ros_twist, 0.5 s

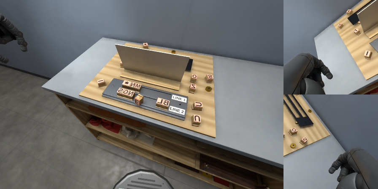R 388 -405 1107, 1 0 -100, 98 18 1, 25, tips 15 19 124, 15 75 125, 7 43 74, -10 40 66, -21 39 60. L 387 395 1109, 0 0 -100, -98 17 0, 25, tips 15 -19 124, 15 -75 125, 6 -43 74, -10 -40 66, -21 -39 59. Base. Head 7 42. Camera 142 8 1272, 63 9 -77, 12 -99 -2

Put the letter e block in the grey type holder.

right_twist: {linear: {x: 0.009, y: 0.004, z: -0.002}, angular: {x: 0.00, y: 0.01, z: 0.00}}
right_gripper: {position: 0.025}
right_thumb: {thumb_x: 0.000, thumb_y: 0.000, thumb_z: 0.000}
right_index: {index_x: 0.000, index_y: 0.000, index_z: 0.000}
right_middle: {middle_x: 0.000, middle_y: 0.000, middle_z: 0.000}
right_ring: {ring_x: 0.000, ring_y: 0.000, ring_z: 0.000}
right_little: {little_x: 0.000, little_y: 0.000, little_z: 0.000}
left_twist: {linear: {x: 0.009, y: 0.004, z: -0.004}, angular: {x: 0.00, y: 0.01, z: 0.00}}
left_gripper: {position: 0.025}
left_thumb: {thumb_x: 0.000, thumb_y: 0.000, thumb_z: 0.000}
left_index: {index_x: 0.000, index_y: 0.000, index_z: 0.000}
left_middle: {middle_x: 0.000, middle_y: 0.000, middle_z: 0.000}
left_ring: {ring_x: 0.000, ring_y: 0.000, ring_z: 0.000}
left_little: {little_x: 0.000, little_y: 0.000, little_z: 0.000}
cmd_vel: {linear: {x: -0.017, y: -0.003}, angular: {z: -0.057}}
head: {pan: 0.00, tilt: 0.00}
